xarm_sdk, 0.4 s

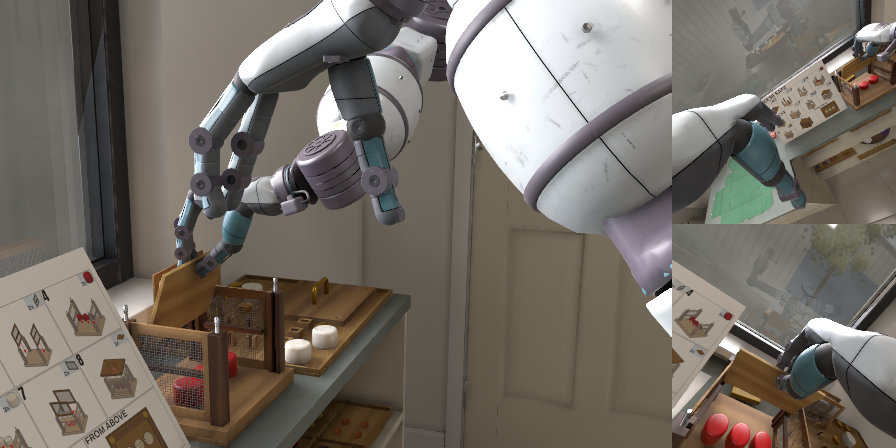R 777 132 220, 47 -2 -88, 88 -5 47, 2, tips 21 45 153, 34 67 155, 8 68 154. L 460 546 410, 0 1 -100, -100 2 0, 119, tips 21 14 152, 30 -130 154, 6 -130 154. Base. Camera 230 1171 543, 30 -93 -23, -95 -31 0
right.set_servo_cartesian([776.5, 132.2, 220.2, 152.0, -0.1, 87.0])
right.set_gripper_position(13)
right.move_thumb(21.2, 45.3, 152.9)
right.move_index(33.9, 67.0, 154.7)
right.move_middle(8.5, 67.9, 154.1)
left.set_servo_cartesian([459.9, 545.9, 410.4, 179.9, 0.4, -91.3])
left.set_gripper_position(850)
left.move_thumb(21.4, 13.5, 151.9)
left.move_index(29.9, -129.6, 153.6)
left.move_middle(5.8, -130.1, 154.5)
base.move(0.0, 0.0, 0.0)

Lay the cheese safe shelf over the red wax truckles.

right.set_servo_cartesian([748.6, 133.7, 196.4, 136.5, -0.3, 86.9])
right.set_gripper_position(0)
right.move_thumb(22.5, 54.7, 150.0)
right.move_index(32.7, 62.6, 153.1)
right.move_middle(8.2, 63.7, 152.2)
left.set_servo_cartesian([459.5, 546.2, 410.4, 179.9, 0.4, -91.3])
base.move(0.0, 0.1, 0.0)
